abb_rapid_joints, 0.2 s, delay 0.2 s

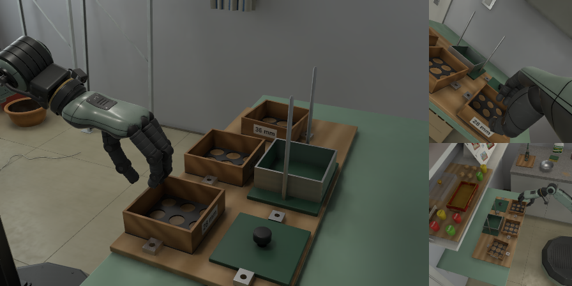R joints 26 -9 123 22 -63 -25, 539 -118 105, 31 -1 -95, 95 -3 31, 40, tips 20 27 149, 27 85 150, 5 87 150, -16 87 145. Torso joints 727. Camera 834 -695 505, -25 84 -48, 96 28 -1
MoveAbsJ [26.1,-9.0,122.6,22.4,-63.1,-25.2], vmax, fine, tool0;
g_MoveTo 39.9;
Set_thumb [19.8,26.7,148.8];
Set_index [26.9,84.6,150.2];
Set_middle [5.4,86.8,149.9];
Set_ring [-15.9,86.5,145.4];
Set_torso [726.9];

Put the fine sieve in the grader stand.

MoveAbsJ [25.9,-11.4,121.9,23.4,-59.3,-26.6], vmax, fine, tool0;
g_MoveTo 28.3;
Set_thumb [19.9,32.9,147.8];
Set_index [26.9,77.5,149.2];
Set_middle [5.5,82.5,148.9];
Set_ring [-15.9,81.5,145.4];
